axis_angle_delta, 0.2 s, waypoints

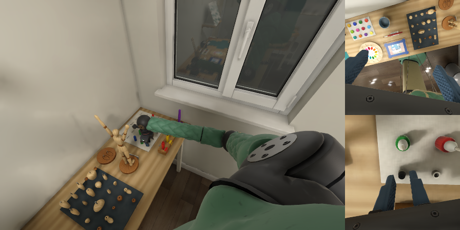R 697 -267 821, 0 0 -100, 68 -73 0, 24. L 563 310 1551, 0 0 -100, 0 -100 0, 110. Base. Head -37 43. Camera 128 -48 1652, 58 -43 -69, -60 -80 1

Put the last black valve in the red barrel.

right position: 0.0 0.0 -0.9; rotation: -0.46 -0.86 -0.23 0.1
left position: 0.0 0.0 0.0
